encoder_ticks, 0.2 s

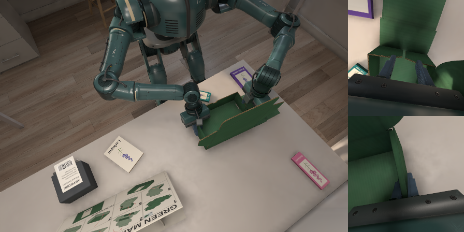R joints 84 35 -93 102 -121 75 70, 533 -117 24, 44 1 -90, 3 -100 0, 9. L joints 86 25 -81 79 -96 97 145, 532 116 80, 1 0 -100, 100 2 1, 48. Torso joints 275. Base. Camera 774 -314 836, -39 15 -91, 39 92 -2
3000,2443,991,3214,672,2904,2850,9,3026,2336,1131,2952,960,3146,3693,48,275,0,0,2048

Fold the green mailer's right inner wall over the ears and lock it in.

2991,2443,982,3219,635,2890,2867,0,3015,2332,1125,2940,957,3139,3685,50,274,0,0,2048
